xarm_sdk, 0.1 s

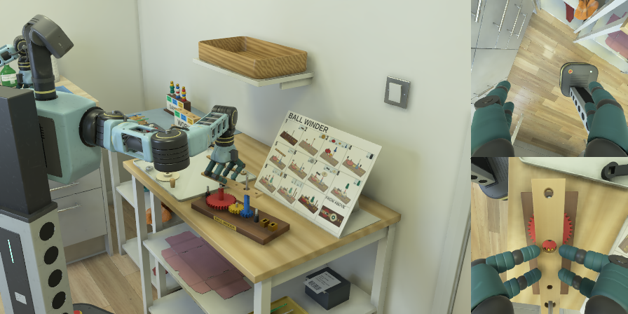R 287 -482 912, 0 0 -100, 96 -28 0, 22, tips 19 -19 109, 19 19 109, -19 19 109, -19 -19 109. L 302 370 1047, 0 0 -100, 0 -100 0, 112, tips 19 66 131, 19 -66 131, -19 -66 131, -19 66 131. Base. Camera -960 -1182 1620, 81 43 -40, 47 -88 0
right.set_servo_cartesian([287.4, -481.8, 912.3, -179.9, 0.3, 73.7])
right.set_gripper_position(167)
right.move_thumb(18.6, -19.0, 108.8)
right.move_index(18.6, 19.1, 109.0)
right.move_middle(-18.6, 19.2, 108.9)
right.move_ring(-18.6, -18.9, 108.8)
left.set_servo_cartesian([301.9, 369.7, 1046.6, -180.0, 0.0, 0.0])
left.set_gripper_position(850)
left.move_thumb(18.6, 66.1, 131.0)
left.move_index(18.6, -66.1, 131.1)
left.move_middle(-18.6, -66.1, 131.1)
left.move_ring(-18.6, 66.1, 131.0)
base.move(0.0, 0.0, 0.0)

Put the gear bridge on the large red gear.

right.set_servo_cartesian([287.4, -481.5, 881.9, -180.1, 0.3, 73.8])
right.set_gripper_position(53)
right.move_thumb(18.6, -14.0, 105.8)
right.move_index(18.6, 10.2, 104.0)
right.move_middle(-18.6, 10.3, 103.9)
right.move_ring(-18.6, -10.9, 103.8)
left.set_servo_cartesian([301.9, 369.9, 1046.5, -180.0, 0.0, 0.0])
base.move(0.0, 0.1, 0.0)
